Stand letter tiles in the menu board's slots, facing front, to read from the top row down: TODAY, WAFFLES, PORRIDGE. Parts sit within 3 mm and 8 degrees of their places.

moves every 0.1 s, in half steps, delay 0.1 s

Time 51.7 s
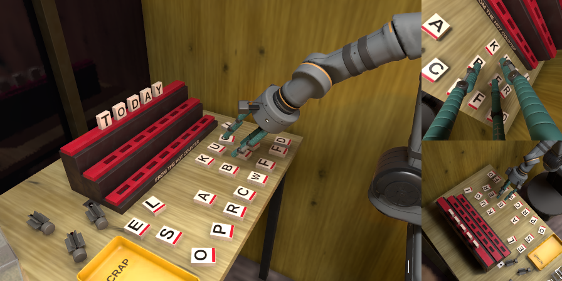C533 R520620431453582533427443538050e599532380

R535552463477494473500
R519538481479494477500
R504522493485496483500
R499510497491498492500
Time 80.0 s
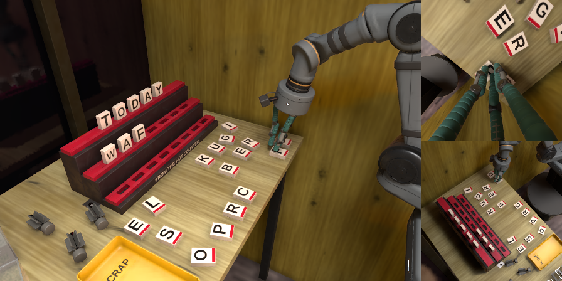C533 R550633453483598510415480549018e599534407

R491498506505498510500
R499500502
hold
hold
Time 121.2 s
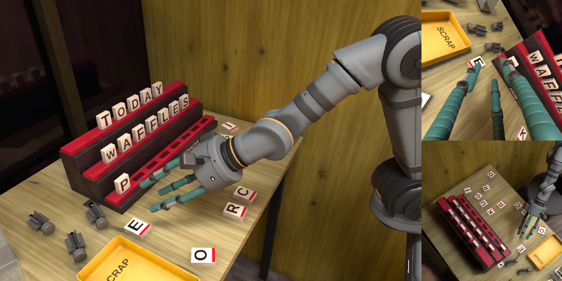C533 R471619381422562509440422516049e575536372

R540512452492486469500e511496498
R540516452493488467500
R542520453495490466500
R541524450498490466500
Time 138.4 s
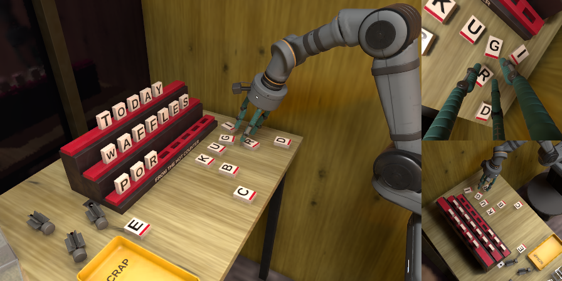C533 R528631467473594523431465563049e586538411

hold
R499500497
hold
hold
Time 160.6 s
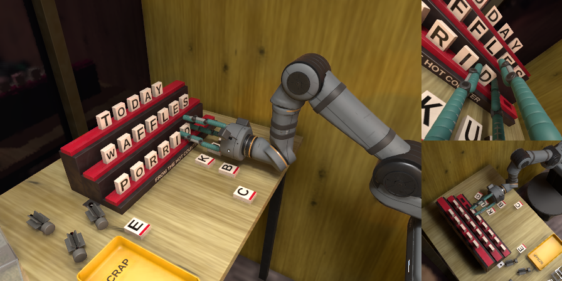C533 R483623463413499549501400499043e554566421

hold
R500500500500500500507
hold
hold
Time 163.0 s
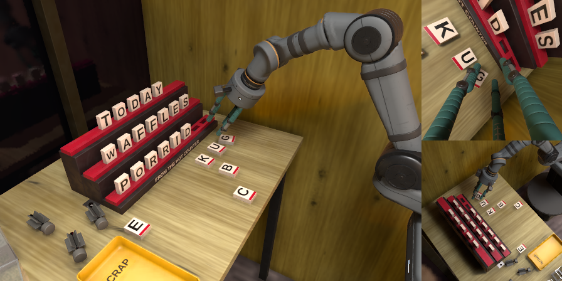C533 R507625470458585530417450525050e580541412

R506528509478490472500
R500524504478490474500
R499516502482492479500
R500508500486494484500
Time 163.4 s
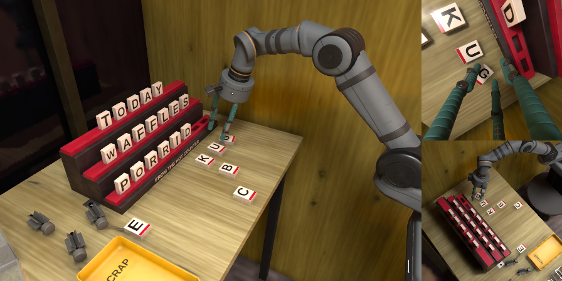C533 R508632471477597509406476523050e570553424

R498502499491498492500
R498502499
R498500499500500500500
R498498499
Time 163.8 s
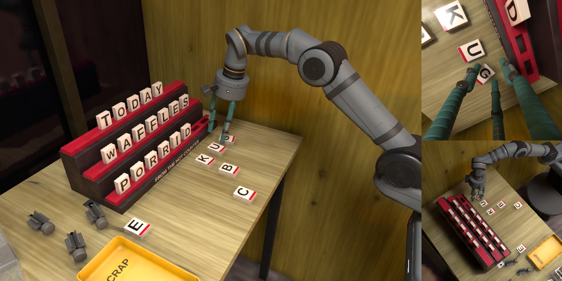C533 R508633472483598504404482522050e565561429

hold
R500500500500500500504
R500510500
R500524500
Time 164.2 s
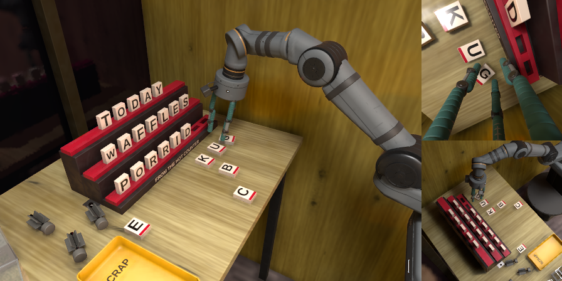C533 R508633471483598504404482522052e564561429

R500526500
R500518500
R502508501
hold
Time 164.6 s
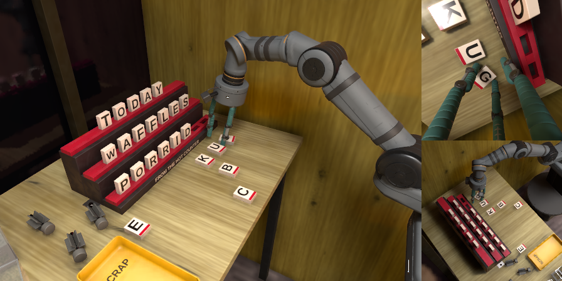C533 R508637471483598504404483522054e564561429

hold
hold
R498500499500500500487
hold
R500500500
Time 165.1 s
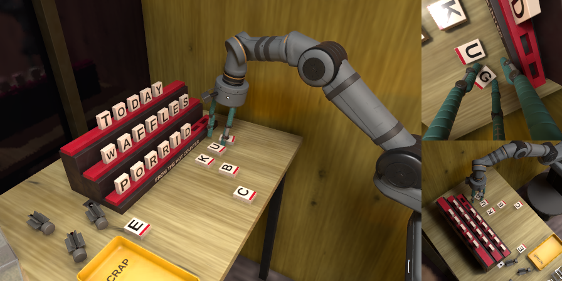C533 R508637471483598504404482522050e564561429

hold
R500498500503502502500
R500492500510504511500
R501484498517504518500
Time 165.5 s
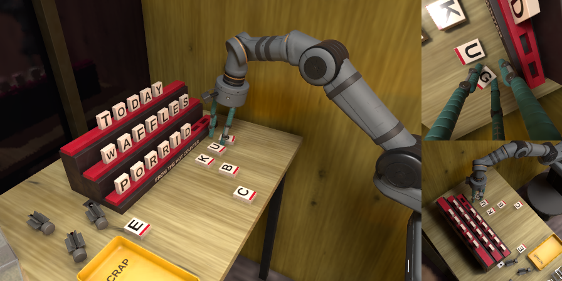C533 R508637471481598506405480523043e565560429

R503472499523506524500
R498466499523510527500
R494464498523510527500
R490464501523510527500
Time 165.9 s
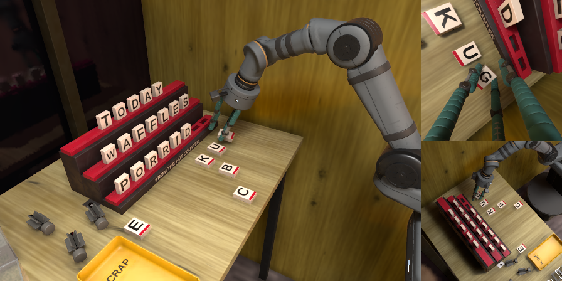C533 R508631471464590523412459523043e575546419

R486464503522510528500
R482466503521510530500
R479470503519510529500
R473472504518508531500
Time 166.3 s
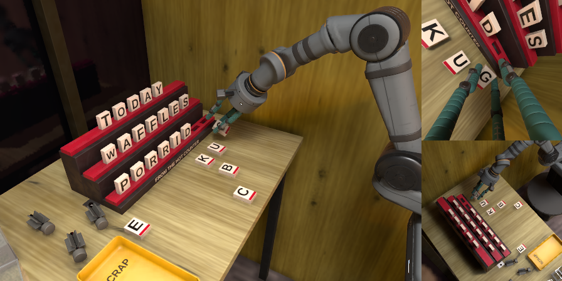C533 R505624472450577539423440522043e582539410

R471472505517508532500
R471474508516508534500
R469476508513504535500
R467480510512502536500
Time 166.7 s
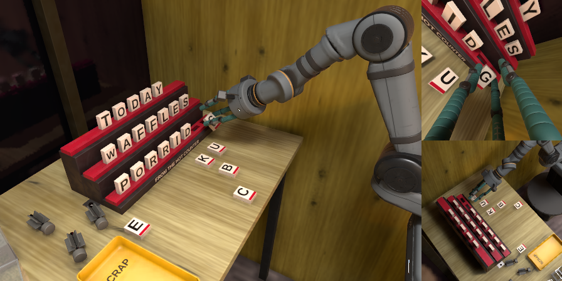C533 R498618473435555553445418516043e582538407

R466486509511500538500
R465494506511496535500
R469502508511494535500
R475510510510492537500
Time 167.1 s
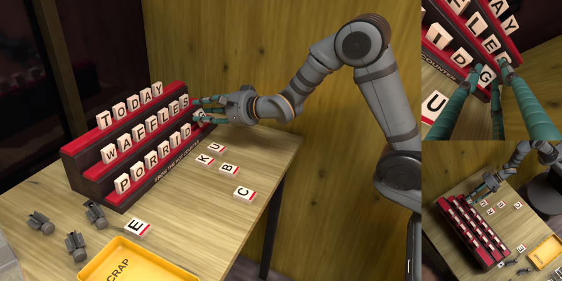C533 R492616474424534556466407510043e576543413

R484514506510490537500
R493514503510490533500
R497510501509490527500
R498504499507492519500
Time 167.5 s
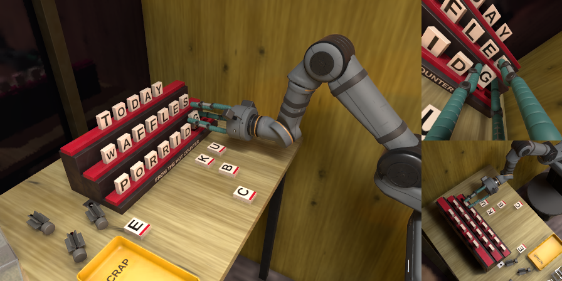C533 R488619476415509552491400502043e566556425

hold
R500498500
hold
hold
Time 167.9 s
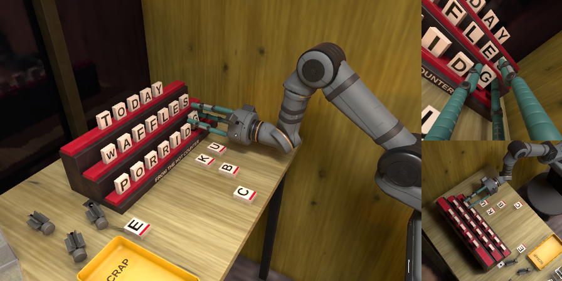C533 R488619476413500549499400499043e564562430

hold
hold
R500506500499500502500
R500512500
R500514500
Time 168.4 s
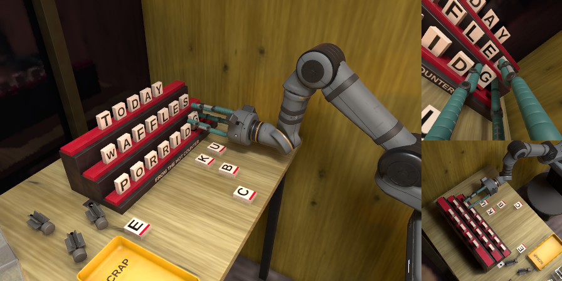C533 R488620476413500549500400500043e564563430

R501514498
R505516496
R508514495
R507510497
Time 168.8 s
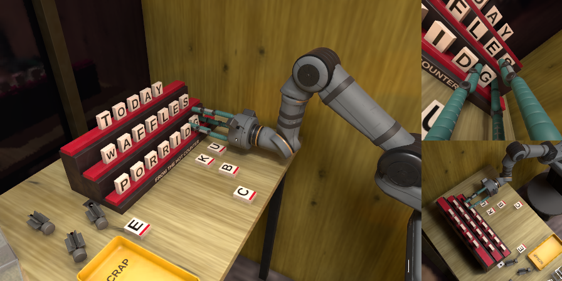C533 R489623475413500549500400499043e562565431

hold
hold
hold
R500500500500500500500
hold
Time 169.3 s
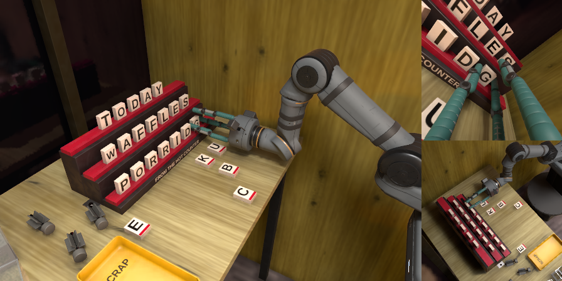C533 R489623475413499549501400499043e562567431

hold
hold
R500500500500500500507
hold
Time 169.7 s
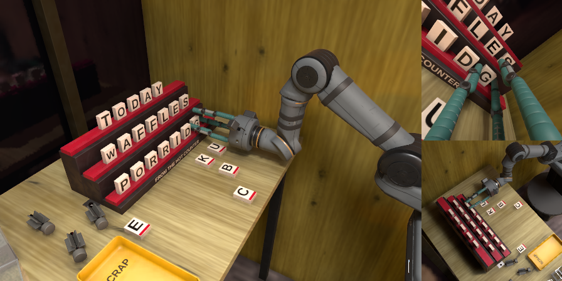C533 R489623475413499549501400499043e562567431

hold
hold
R504498498496500495500
R520492491489500484500
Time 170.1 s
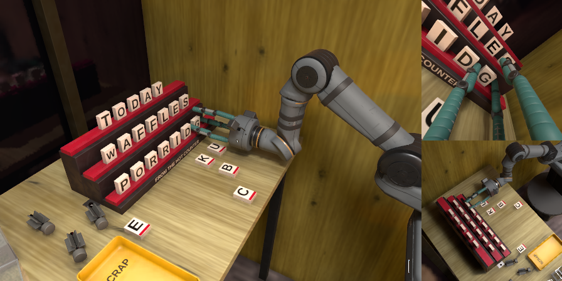C533 R489624475413499549500400499050e562567431

R531486477486498474500
R528478456485494471500
R514478438485490471500
R492484419486488474500
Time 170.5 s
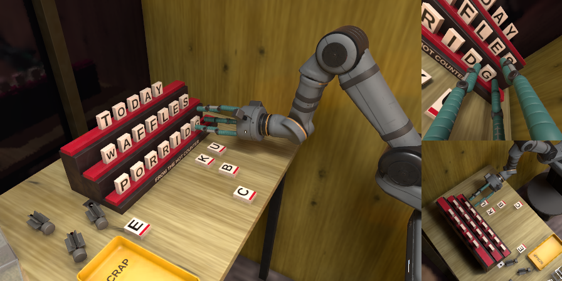C533 R495620468413520546482402509050e571551424

R475492406486488477500
R465498402486490477500
R462500407486490477500
R461502409486490477500
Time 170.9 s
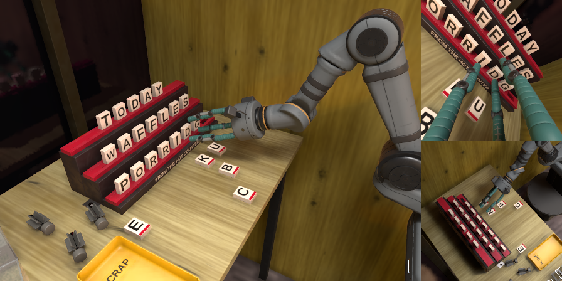C533 R489618448415539535464408517050e579540408

R461504409486490477500
R458506406485490479500
R458508409485492479500
R460510410488492478500
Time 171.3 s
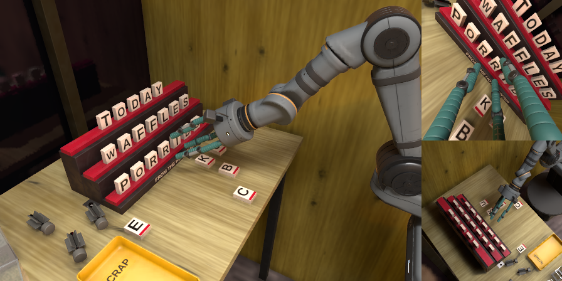C533 R480619427421556524448417522050e579537396

R458512409489492476500
R458512409489494476500
R458514409491496477500
R458516409492496479500
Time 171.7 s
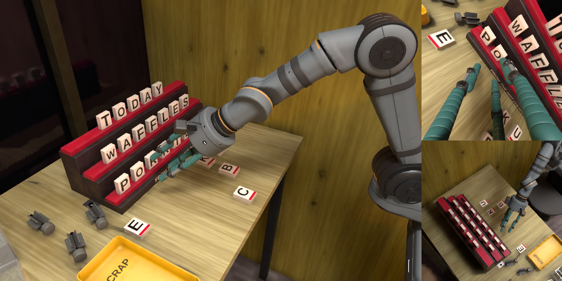C533 R470621407431571514433430526050e572538388

R459520412493498477500
R460524415495500475500
R460526418498498473500
R464530430499498471500
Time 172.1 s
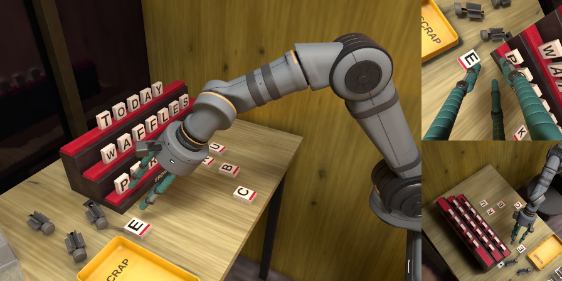C533 R461625388446583510421445527050e558544377

R471530448499500471500
R483526470502500475500
R493516488502500485500
hold
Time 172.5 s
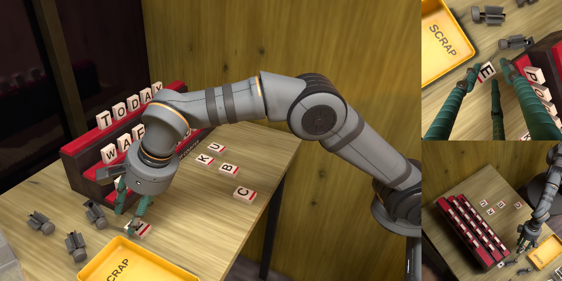C533 R456631378463592510411462526050e542558369

R499498502500500500500
hold
hold
R499512497500502500503
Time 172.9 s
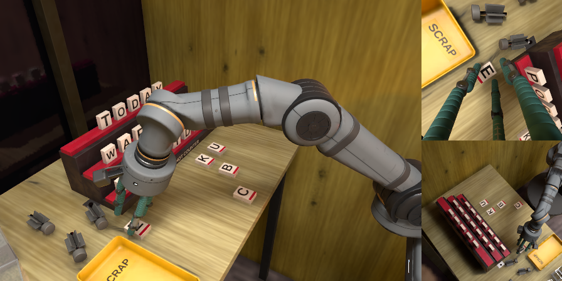C533 R455632378465593510410464526050e540560369

R499524497
R499524497
R500516500
hold
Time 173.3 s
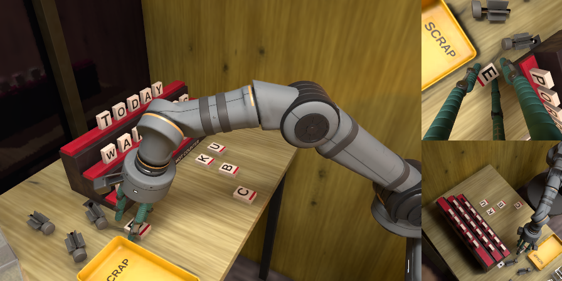C533 R455636378466593511411464527051e539561368

R500502500
hold
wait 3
R500500500500500500490
hold
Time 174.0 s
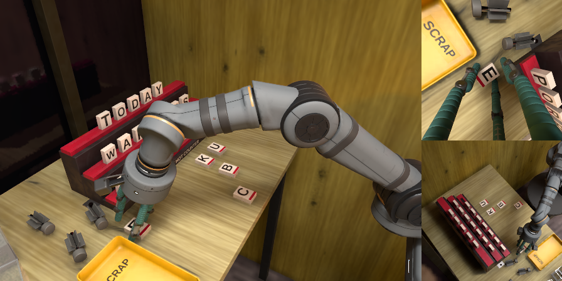C533 R455637378466593511411464527053e539561368

hold
hold
hold
hold
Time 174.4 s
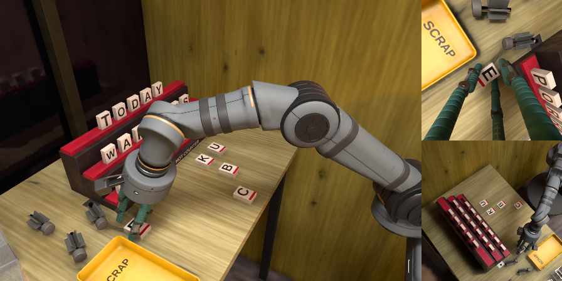C533 R455637378466593511411464527045e539561368

R507498500
R522496500
R532496502500502500500
R534500503
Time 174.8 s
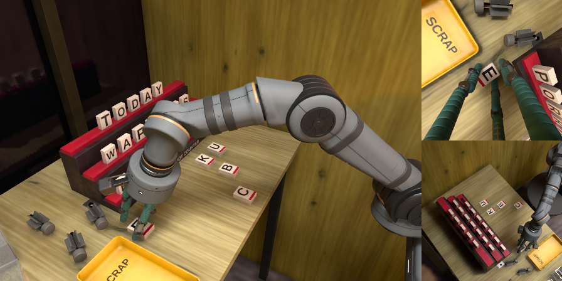C533 R458636378465593511411464527045e541558368

R528504501
hold
hold
hold
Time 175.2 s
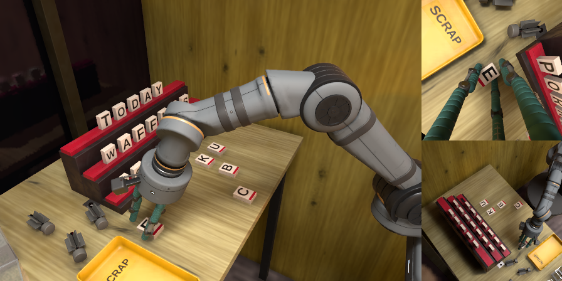C533 R463637378465593511411464528045e546553368

hold
R500500500500500500509
hold
hold
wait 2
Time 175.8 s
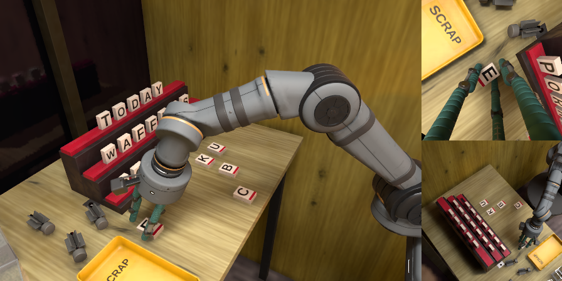C533 R463637378466593511411464528045e545554368

hold
R499500502498502499500
R495498504498512496500
R490498508496522491500
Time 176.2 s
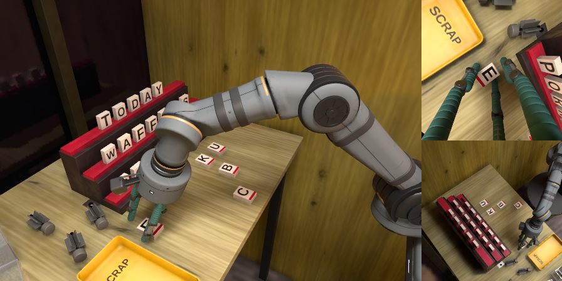C533 R463637378467594511411465530054e545554369

R488502507495526490500
R488506507496524491500
R494504506499514494500
R497502501
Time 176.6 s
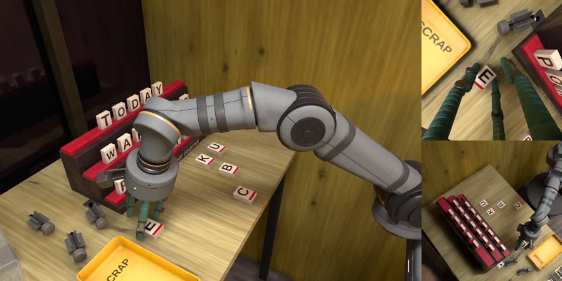C533 R461637380475596513415472545054e538562368

hold
hold
R500500500500500500487
hold
hold
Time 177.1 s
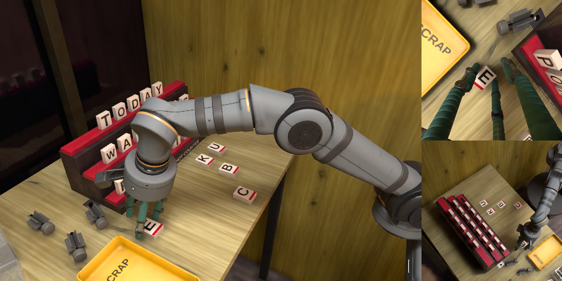C533 R460637380476596513416472546054e537564368

hold
hold
hold
R500496500501500503500
